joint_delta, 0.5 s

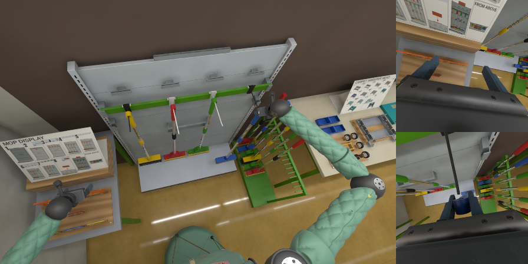R joints 71 76 -70 108 72 -73 36, 772 -532 380, 42 -2 -91, -5 -100 0, 30. L joints 75 90 -90 128 60 -55 45, 622 503 291, 51 -2 -86, -5 -100 0, 102. Torso joints 862. Base. Camera 339 67 1355, 37 -20 -91, -28 -95 9

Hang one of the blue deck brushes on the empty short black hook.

R502458507442492503479496 L500501500501499501500501 B500500500
